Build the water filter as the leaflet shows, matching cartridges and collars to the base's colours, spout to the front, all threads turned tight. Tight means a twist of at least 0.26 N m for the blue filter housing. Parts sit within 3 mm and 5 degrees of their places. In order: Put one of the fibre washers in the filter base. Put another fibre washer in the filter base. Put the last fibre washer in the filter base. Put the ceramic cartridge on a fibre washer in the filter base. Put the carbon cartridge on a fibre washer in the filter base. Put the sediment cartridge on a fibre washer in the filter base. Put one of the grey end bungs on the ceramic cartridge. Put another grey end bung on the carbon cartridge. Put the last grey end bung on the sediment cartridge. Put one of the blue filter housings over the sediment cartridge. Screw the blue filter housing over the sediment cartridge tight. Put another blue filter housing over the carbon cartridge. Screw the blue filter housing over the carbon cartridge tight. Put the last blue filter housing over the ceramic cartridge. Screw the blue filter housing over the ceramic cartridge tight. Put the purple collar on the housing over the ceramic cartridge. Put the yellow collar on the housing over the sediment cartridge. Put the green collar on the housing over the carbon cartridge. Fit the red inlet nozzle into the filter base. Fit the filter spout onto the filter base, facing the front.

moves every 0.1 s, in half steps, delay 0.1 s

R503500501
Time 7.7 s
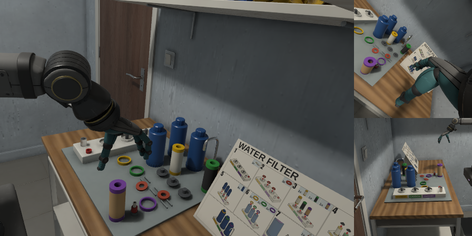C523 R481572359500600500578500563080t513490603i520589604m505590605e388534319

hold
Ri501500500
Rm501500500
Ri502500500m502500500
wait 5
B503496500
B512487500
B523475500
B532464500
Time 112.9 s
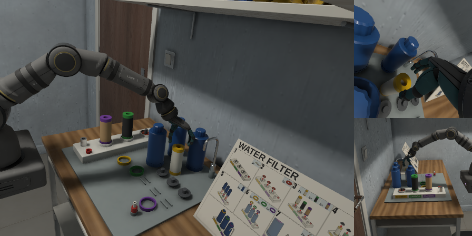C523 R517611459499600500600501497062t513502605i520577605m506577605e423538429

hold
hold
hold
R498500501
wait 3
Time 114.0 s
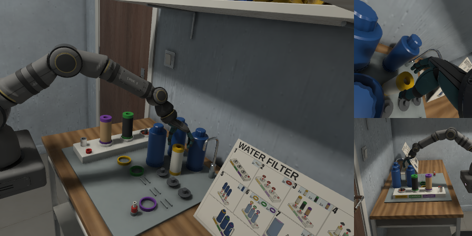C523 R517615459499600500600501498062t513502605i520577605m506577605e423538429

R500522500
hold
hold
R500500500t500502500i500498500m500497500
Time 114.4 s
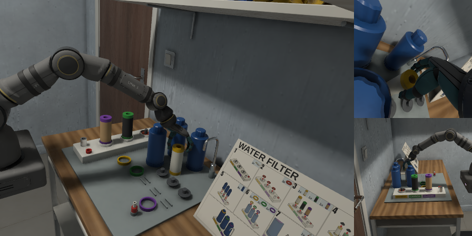C523 R517619459499600500600501498062t513502605i520577605m506577605e424540430

Rt500508500i500492500m500492500
Rt500511500i500489500m500488500
Rt500511500i500489500m500490500
Rt500503500i500499500m500498500
Rt500508499i499498500m500497499
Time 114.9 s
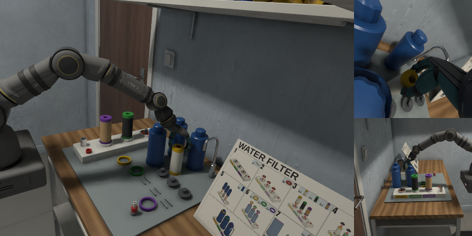C523 R517619459499600500600501498044t513510605i520567606m506567606e424540431

Rt501513498i499496499m500495498
hold
Rt501513498i500492499m500491498
Rt500513498
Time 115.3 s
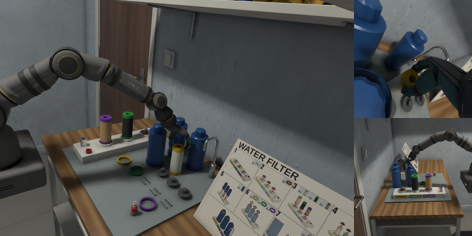C523 R517619459499600500600501498043t513512604i520567605m506568605e424540431

hold
hold
R500476500
R500450500502498499500
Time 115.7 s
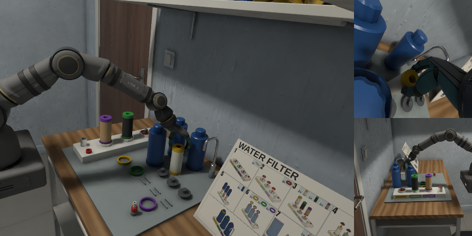C523 R517619459499600500600501498042t513512604i521566605m506567605e424540431

R498412501
R497388503500496500500
R496370511500496500500
R493364518500494500500
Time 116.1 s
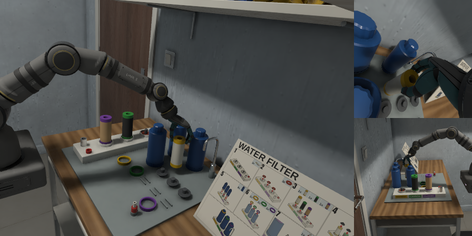C523 R517607460500600501600500499042t513512604i521566605m506567605e421536428

R488366533500492500500
R482374549500490500500
R472400577500488500500
R462430599500486500500
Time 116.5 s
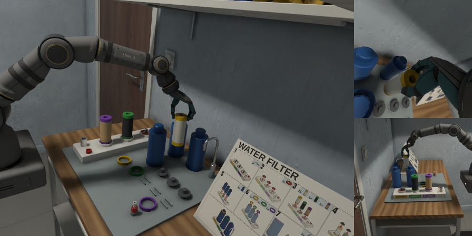C523 R515584465500600500600500504042t513512604i521566605m506567605e418532427

R447462614500486500500
R434484615500488500500
R421506610500490500500e472494532
R414522604500492500500
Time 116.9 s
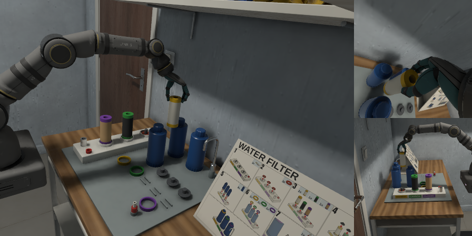C523 R507575483500600500599500511042t513512604i521566605m506567605e416533433

R413538601500488500500
R416548599500486500500
R422560597501480502500
R426566592501480502500
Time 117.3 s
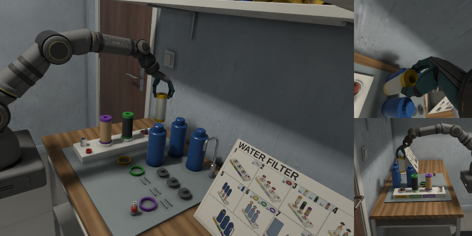C523 R492580501500600500598500518042t513512604i521566605m506567605e410531439

R435570582501480502500
R447568569500482500500
R465564545
R481554526502492499500
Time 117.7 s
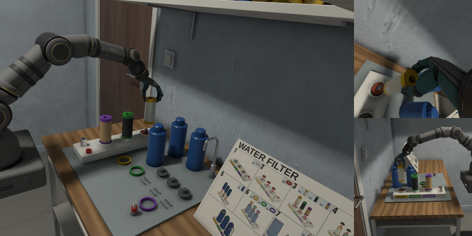C523 R480592516500600500596500529042t513512604i521566605m506567605e408534445

R491536510
R497516503
hold
hold
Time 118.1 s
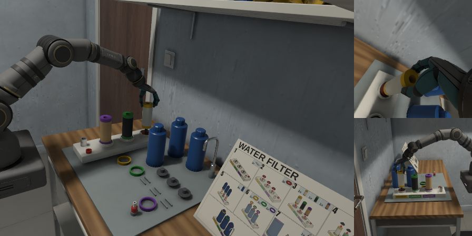C523 R478600519500600500595500533042t513512604i521566605m506567605e407536447

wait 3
R501498497
hold
hold
R504510498
R504522498
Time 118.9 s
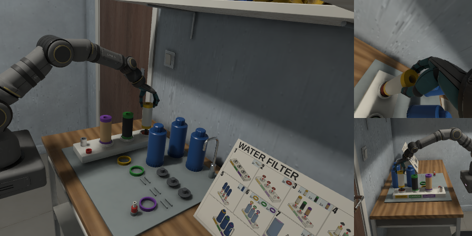C523 R478600519500600501595500533042t513512604i521566605m506567605e407536447

R504534498
R502536499
R501534497
R499528498t501511499i499495500m500494500
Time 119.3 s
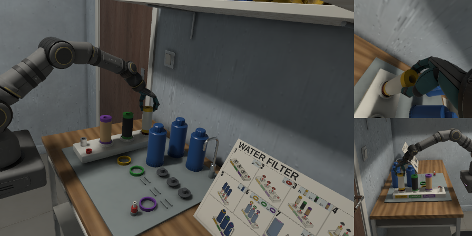C523 R478605519500600500595500533042t513512604i521566605m506567605e408537448

R499520498t500504500i500498500m500498500
Rt500499500i500501500m500501500
R502502499t500499500i500501500
Rt500498500i500502500m500502500
